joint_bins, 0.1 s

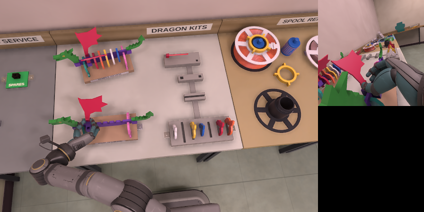R joints -47 61 24 59 95 -101 15, 495 343 124, 89 -6 -45, -5 -100 3, 16, tips 16 25 104, 19 54 105, 4 53 105. Torso joints 503. Base. Camera 213 139 981, 35 -6 -93, -11 -99 3

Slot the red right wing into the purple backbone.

136 114 131 151 132 132 135 55 128 128 128 128 129 128 128 128 128 128 128 128 128
